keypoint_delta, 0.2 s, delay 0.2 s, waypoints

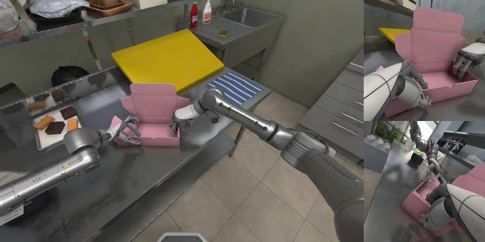R -13 592 455, -19 98 -1, -98 -19 -11, 4, tips 17 41 133, 24 62 134, 6 60 133, -11 48 61. L -192 584 404, 64 77 2, 0 2 -100, 49, tips 16 -35 136, 23 -54 133, 11 -145 111, -13 -145 106. Base. Head 0 49. Camera 1476, 0 75 66, 100 0 0

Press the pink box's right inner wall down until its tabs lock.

R511504503474497495484495496t500531485i498488495m500493497r501498501 L500504501501498511501501481t501496500i501499500m495505503r503504503 B500500500 E501500
